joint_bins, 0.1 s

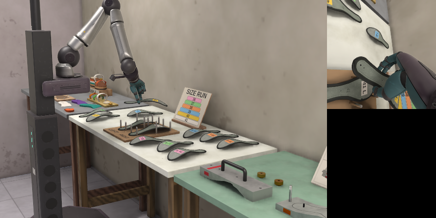R joints 13 42 -36 124 -92 -62 2, 395 -151 152, 24 -14 -96, 53 85 1, 42, tips 15 16 124, 23 71 125, 6 74 125, -10 43 56, -22 42 51. Torso joints 781. Base. Camera -700 -2239 601, 50 84 -21, 86 -51 0

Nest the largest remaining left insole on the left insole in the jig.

132 132 127 124 117 122 119 71 128 128 128 128 128 128 128 128 128 128 128 128 128 128 128 128 128 128 128
